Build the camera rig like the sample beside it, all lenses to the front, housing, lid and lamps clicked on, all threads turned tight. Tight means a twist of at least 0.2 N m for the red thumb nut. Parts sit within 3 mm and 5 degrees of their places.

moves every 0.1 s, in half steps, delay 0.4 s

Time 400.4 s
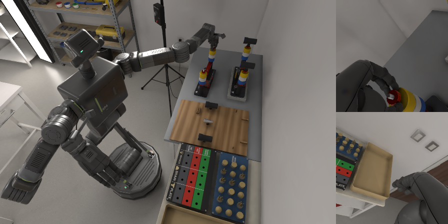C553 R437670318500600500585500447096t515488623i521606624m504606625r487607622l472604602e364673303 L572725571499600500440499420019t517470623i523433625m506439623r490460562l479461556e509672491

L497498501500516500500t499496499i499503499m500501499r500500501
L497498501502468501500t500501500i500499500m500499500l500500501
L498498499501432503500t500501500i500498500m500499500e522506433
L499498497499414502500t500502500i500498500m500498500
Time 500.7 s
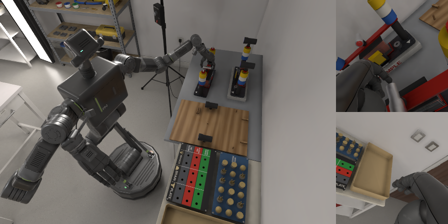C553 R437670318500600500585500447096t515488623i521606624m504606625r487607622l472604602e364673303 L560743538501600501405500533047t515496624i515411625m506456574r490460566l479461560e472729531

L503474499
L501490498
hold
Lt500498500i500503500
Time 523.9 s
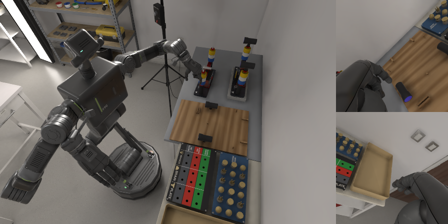C553 R437670318500600500585500447096t515488623i521606624m504606625r487607622l472604602e364673303 L528710468500600500410500543047t515496624i515411625m507456574r490460566l479461560e479700542

L493496483497504501500e508500493
L490494475497506501500e512498490
L488490470498506499500
L486490466498508499500
L482490464497508501500e518490487
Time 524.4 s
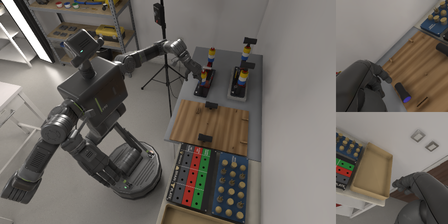C553 R437670318500600500585500447096t515488623i521606624m504606625r487607622l472604602e364673303 L527709467499600500410500544047t515496624i515411625m507456574r490460566l479461560e479699541

L480490463497508501500e518486487
L480488463498508499500e518482487
L479488465500508500500e519482489
L478488469500508500500e517478488
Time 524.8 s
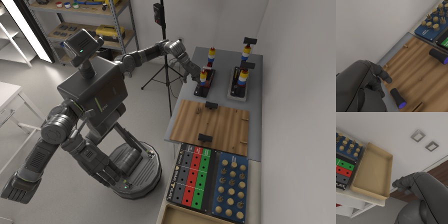C553 R437670318500600500585500447096t515488623i521606624m504606625r487607622l472604602e364673303 L525708460500600499413500549047t515496624i515411625m507456574r490460566l479461560e482698539

L478488471500508500500e515476487
L480488477500506500500e512476488
L483490480503504499500e512478495
L485492486503504499500e509482495
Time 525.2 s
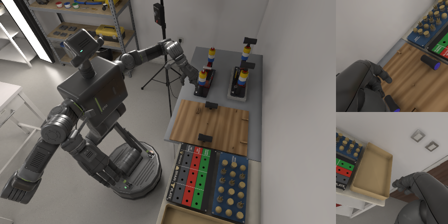C553 R437670318500600500585500447096t515488623i521606624m504606625r487607622l472604602e364673303 L520706453499600498416500554047t515496624i515411625m507456574r490460566l479461560e486695536

L487492489e505486498
L488496492500502500500e503486495
L492496494e502488496
Le500492500
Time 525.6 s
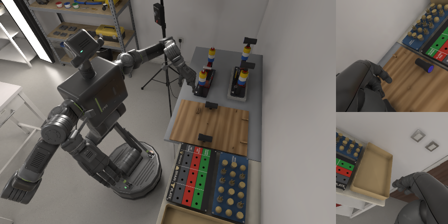C553 R437670318500600500585500447096t515488623i521606624m504606625r487607622l472604602e364673303 L516704448500600499418500557047t515496624i515411625m507456574r490460566l479461560e489690534

hold
hold
hold
hold
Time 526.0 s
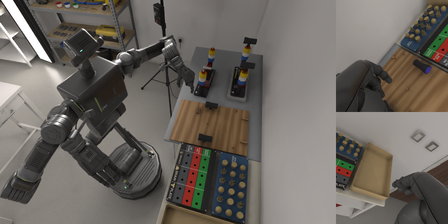C553 R437670318500600500585500447096t515488623i521606624m504606625r487607622l472604602e364673303 L515703447500600500418500558047t515496624i515411625m507456574r490460566l479461560e490688533

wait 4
B500502500
B497510500
L501500503 B494523499
B490537499
B487547498
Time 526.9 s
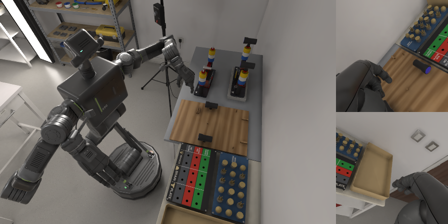C553 R437670318500600500585500447096t515488623i521606624m504606625r487607622l472604602e364673303 L515703447500600500419500558047t515496624i515411625m507456574r490460566l479461560e490687533

B485553499
B485555498
B485552498
B488542498
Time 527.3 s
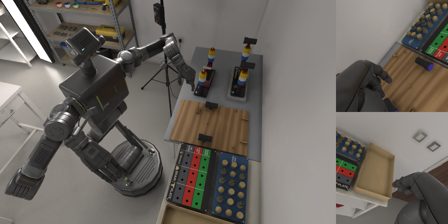C553 R439670324500600501585500447096t515488623i521606624m504606625r487607622l472604602e367673311 L517703453500600500419500558047t515496624i515411625m507456574r490460566l479461560e492687542

B491531499
B495517500
hold
hold
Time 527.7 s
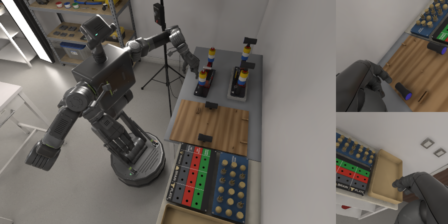C553 R446669350500600499585500447096t515488623i521606624m504606625r487607622l472604602e372673334 L524704478500600499419500558047t515496624i515411625m507456574r490460566l479461560e500687563

hold
hold
L505500509500500500500
hold
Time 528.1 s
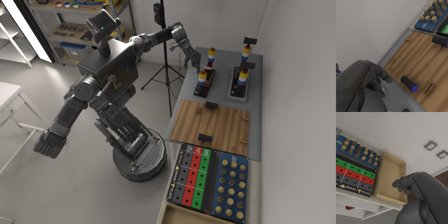C553 R448669358500600499584500447096t515488623i521606624m504606625r487607622l472604602e374673343 L526703486500600499419500559047t515496624i515411625m507456574r490460566l479461560e503687571

hold
L498498499
hold
hold
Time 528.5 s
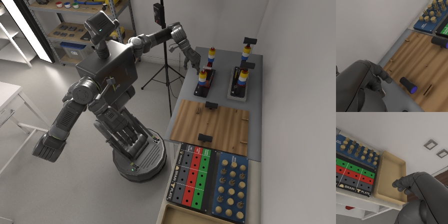C553 R448670356500600500585500447096t515488623i521606624m504606625r487607622l472604602e374673342 L526703484500600500419500559047t515496624i515411625m507456574r490460566l479461560e502687572

hold
Lt500502500i501497500m499500504
Lt500507500i504492500m499497522
Lt500512500i506487500m498475543
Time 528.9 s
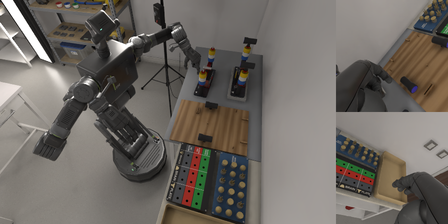C553 R448670357500600500585500447096t515488623i521606624m504606625r487607622l472604602e375673343 L526703485500600500419500559047t515496624i515411625m507456574r490460566l479461560e502687572

Lt500514499i506487499m500451543
Li505492498m500443526
Li503497499m502464507
Lm501482500
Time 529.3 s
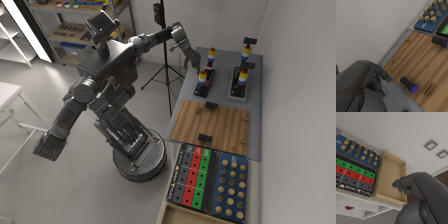C553 R448670357500600500585500447096t515488623i521606624m504606625r487607622l472604602e374673343 L526703485500600500419500559051t515498625i516408625m506457582r490460566l479461560e502687572

hold
hold
hold
hold
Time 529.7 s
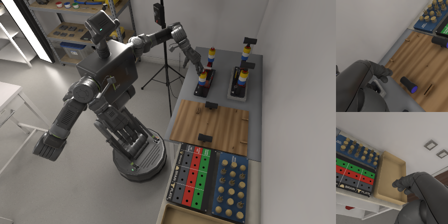C553 R448670357500600500584500447096t515488623i521606624m504606625r487607622l472604602e374673343 L526703485500600500419500559096t515511623i523397625m505400625r490460566l479461560e502687572

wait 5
L500480500
L499462497
L501464485501506498500
L503482470503514499500
L506508452504522497500
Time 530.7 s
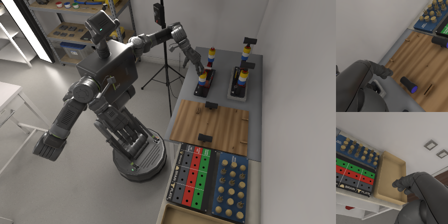C553 R448670357500600500584500447096t515488623i521606624m504606625r487607622l472604602e374673343 L526703485500600500419500559096t515512623i523397625m506394625r490460566l479461560e502687572

L509530437504528496500t500493501i500502500m500504500
L509546428505530494500t500487501i500507500m500509500
L509552428505532494500t500485501i500510500m500513500
L509554428505532494500t500487500m500513500
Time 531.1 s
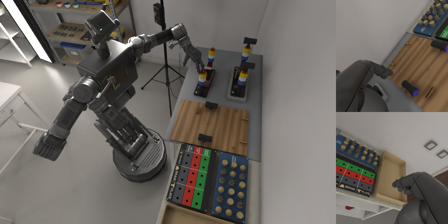C553 R448670357500600500584500447096t515488623i521606624m504606625r487607622l472604602e374673343 L527698482501600501422500563096t515512623i523397625m506394625r490460566l479461560e507687566

L508552430503532495500t500489500i501509499m500513500
L506552429503532495500t500493500i501510500m500511500
L506554429502532492500t500493500i500502500m500502500l500500499
L509554428502532492500t501485498i499505500m500505499r500500498l500500498
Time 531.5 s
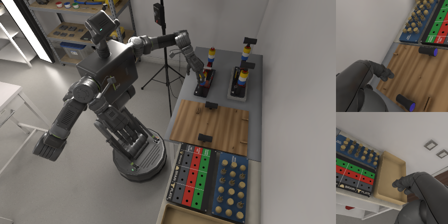C553 R448670357500600500584500447096t515488623i521606624m504606625r487607622l472604602e374673343 L529706468505600504437500578081t515500624i523405626m506403625r490460566l479461560e513693555

L510552431502532492500t500499500i500501500m500501500r500500501l500500499
L508552430502532492500t501492500i500508500m500507500r500500499l500500499
L507552432502532492500t500508501i500501500m500500501r500500501l500500501
L507552432499532493500
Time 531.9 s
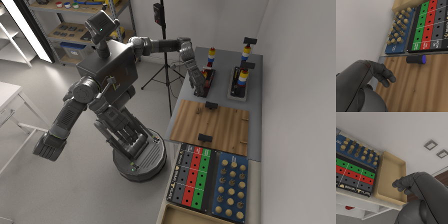C553 R448670357500600500584500447096t515488623i521606624m504606625r487607622l472604602e374673343 L531718453510599505457500590058t515488624i524415626m506416625r490460566l479461560e516700544

L508552430499532493500
L507552432499532493500
L507552432500532491500
L509554433497532492500
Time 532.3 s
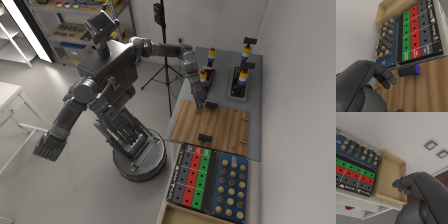C553 R448670356500600500584500447096t515488623i521606624m504606625r487607622l472604602e374673343 L533729438516599504479499598046t515481624i524420626m506420625r490460565l479461559e517706533

L509554433497530492500
L510558440497528492500
L511560450498524495500
L513560469497514496500e490514466
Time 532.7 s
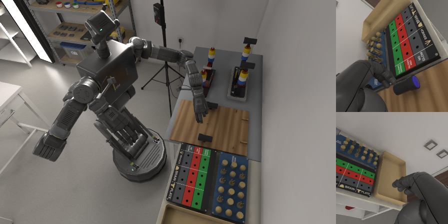C553 R448670356500600500584500447096t515488623i521606624m504606625r487607622l472604602e374673343 L535741423522598500503499600056t515488625i523418625m506418625r490460566l479461559e517711521

L514552485499506497500
L510530498
hold
L498498504498500499500
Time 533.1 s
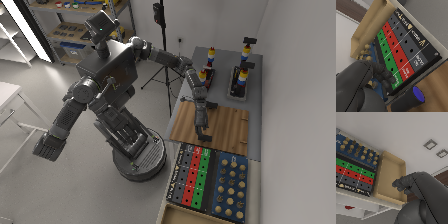C553 R448670356500600500584500447096t515488623i521606624m504606625r487607622l472604602e374673343 L538753409526596494523499597056t515489625i523418625m506418625r490460566l479461560e515715509

hold
L501500503
L505508503
L508522502
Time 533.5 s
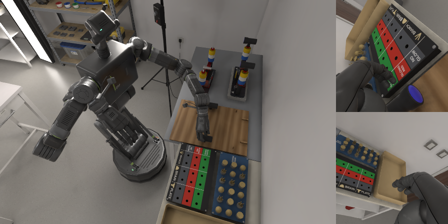C553 R448670356500600500585500447096t515488623i521606624m504606625r487607622l472604602e374673343 L540761406527596494526499597056t515489625i523418625m506418625r490460566l479461560e514716506

L511534501
L513540502
L511540501498500499500
L511538501
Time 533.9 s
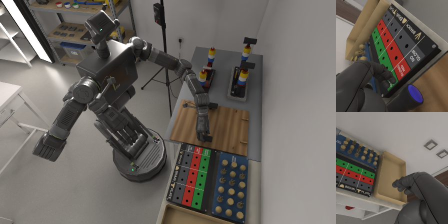C553 R448670356500600500584500447096t515488623i521606624m504606625r487607622l472604602e374673343 L540762406527596493526500597056t515489625i523418625m506418625r490460566l479461560e514717506

L509530500
L504522500
L502510501
hold
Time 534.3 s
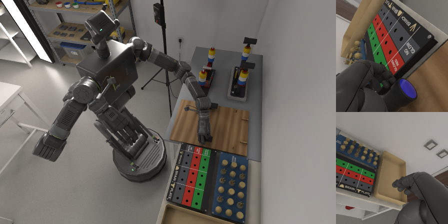C553 R448670356500600500584500447096t515488623i521606624m504606625r487607622l472604602e374673343 L542770406527596493526500597056t515489625i523418625m506418625r490460566l479461560e512720505

hold
Lt500495500i500505500m500505500
hold
Lt500495500i500505500m500505500
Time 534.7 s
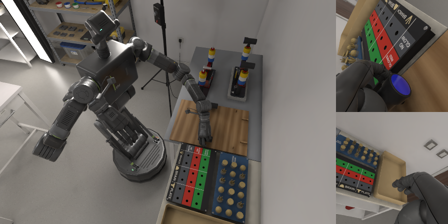C553 R448670356500600500585500447096t515488623i521606624m504606625r487607622l472604602e374673343 L544775406527596492526500597056t515489625i523418625m506418625r490460565l479461560e510722503

Lt500496500i500505500m500505500
Lt500496500i500505500m500505500
Lt500496500i500505500m500505500
Lt500496500i500505500m500505500
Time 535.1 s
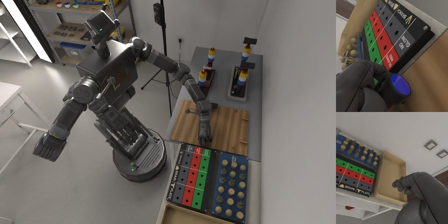C553 R448670356500600500584500447096t515488623i521606624m504606625r487607622l472604602e374673343 L544775406527596492526500597047t515485625i523422626m506422626r490460565l479461560e510722503

Lt500496500i500505500m500505500
Lt500495500i500505500m500505500
Lt499495500i500505500m501505500
Lt499495500i500506500m501505500
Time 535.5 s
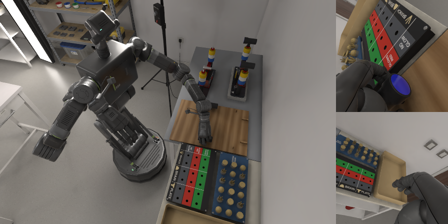C553 R448670356500600500585500447096t515488623i521606624m504606625r487607622l472604602e374673343 L544775406527596492526500597037t515480625i523428626m506428625r490460565l479461560e510722503

Lt500495500i500506500m500505500
Lt500494500i500506500m500506500
Lt500499500i500501500m500506500
Lt500498499i500502499m500501499
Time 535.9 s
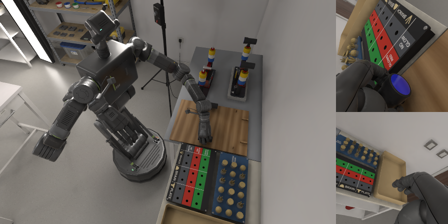C553 R448670356500600500585500447096t515488623i521606624m504606625r487607622l472604602e374673343 L544775406527596492526500597025t515474625i523435626m506435626r490460565l479461560e510722503

Lt502482494i499510496m499507496r500500499l500500499
Lt504467487i498517494m499513493r500500497l501500497
Lt505459480i496521491m499519490
Lt504464483i496518492m499516491r500500497l501499497
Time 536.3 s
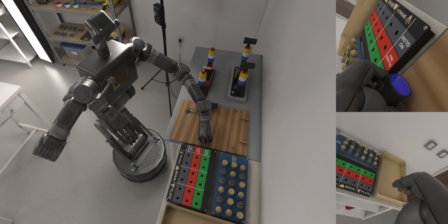C553 R448670356500600500585500447096t515488623i521606624m504606625r487607622l472604602e374673343 L544775406527596492526500597019t515473625i524438626m507440626r490460565l479461560e510722503

Lt503472489i498515495m497511494r500500497
Lt503469487i499517494m496514493l500500498
Lt504470487r500499497l500500498
Ll500500498
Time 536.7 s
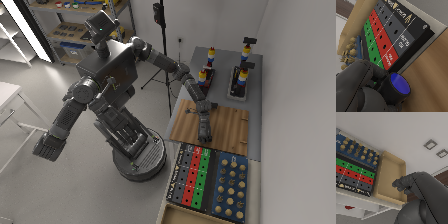C553 R448670356500600500585500447096t515488623i521606624m504606625r487607622l472604602e374673343 L544775406527596493526500597012t515468623i522440625m510442625r490459562l479461557e510722503

Lr500499497l500499498
hold
hold
Lr499499498l500499498
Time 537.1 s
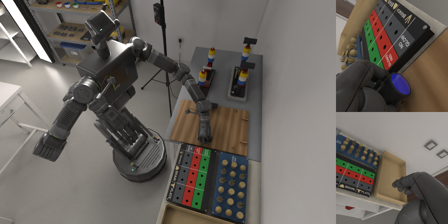C553 R448670356500600500585500447096t515488623i521606624m504606625r487607622l472604602e374673343 L544775406527596493526500597012t515468623i524440625m507442625r490458559l479460554e510722503

hold
hold
hold
hold
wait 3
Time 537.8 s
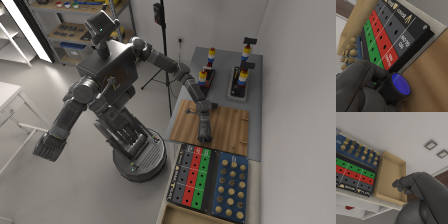C553 R448670356500600500585500447096t515488623i521606624m504606625r487607622l472604602e374673343 L544775406527596493526500597012t515468623i524440625m507441625r490457556l478459551e510722503

L499488502
L499468502
L500446504t506469486i496518492m498515492
L500430509
L500426527500502500500t506465484i496521491m498517491
L500426554t506464483m499518490
L503432580499502502500
L503438593i495521491m502517490e515474588
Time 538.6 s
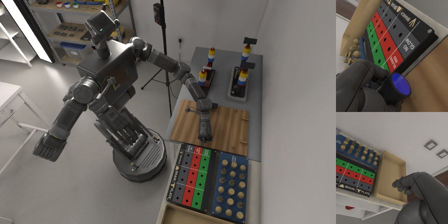C553 R448670356500600500584500447096t515488623i521606624m504606625r487607622l472604602e374673343 L544770406527596493526500597012t515467623i524440625m507441625r490457556l478459551e512720504

L504440600500502500500
L503442602500504500500
L503444602
L503446602
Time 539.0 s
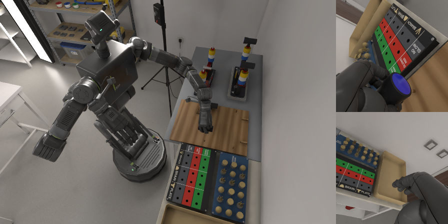C553 R448670356500600500585500447096t515488623i521606624m504606625r487607622l472604602e374673343 L544755415527596492527500596011t515468623i525441625m501442625r490456555l478458550e515715515

L503444602502502501500
L501444601502504501500t505464483m504518489
L503444602
L503444602499502502500i495522490
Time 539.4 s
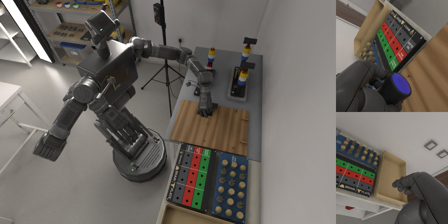C553 R448670357500600500585500447096t515488623i521606624m504606625r487607622l472604602e374673343 L545744436527596491529501596011t515468623i525441625m501442625r490456555l478459550e516710534

L503444602499502502500
L501444601500504500500m499516490
L502444599
L504444600500502500500
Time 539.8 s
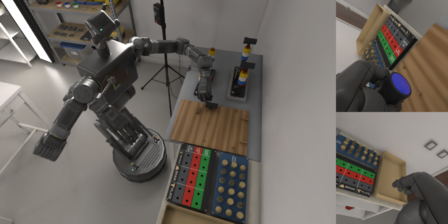C553 R448670357500600500584500447096t515488623i521606624m504606625r487607622l472604602e374673343 L546733456527596491531500595011t515467623i525441625m505442625r489456556l478458551e512703551

L502446599t504465483m503517489
L502446599502504501500
L502450595
L502462581
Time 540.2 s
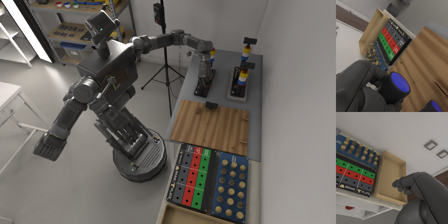C553 R448670357500600500585500447096t515488623i521606624m504606625r487607622l472604602e374673343 L546721477527596490532501595011t515467623i520439625m502443625r490456555l478458550e505695567

L502484563500502500500t503465483m504517489
L501510538
L499520515
L498512504t502465484m501516490
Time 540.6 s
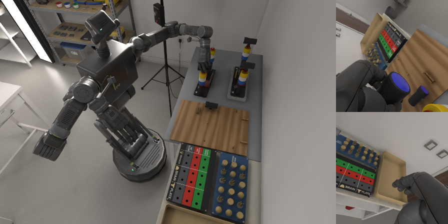C553 R448670357500600500585500447096t515488623i521606624m504606625r487607622l472604602e374673343 L547711498527596490534501594011t515467623i520439625m501444624r490456555l478459550e496687578

hold
hold
Lt502465484m502517489
hold
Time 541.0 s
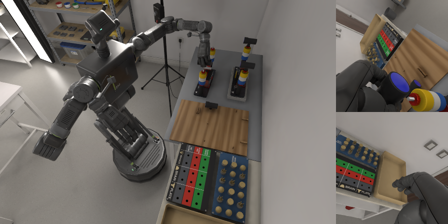C553 R448670357500600500584500447096t515488623i521606624m504606625r487607622l472604602e374673343 L547711507527596489535501594011t515467623i521439625m505443625r490456555l478458551e491683583

Lt501465484m501516490
L499496497m497515491
hold
hold
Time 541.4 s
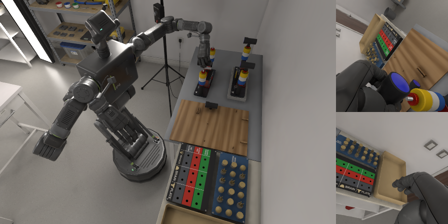C553 R448670357500600500584500447096t515488623i521606624m504606625r487607622l472604602e374673343 L547712507527596489535501594011t514467623i520439625m504443625r490456555l478458551e491683583

Lt502466484i499524489m499517490
hold
L498498499499500502500
L497500501496498503500
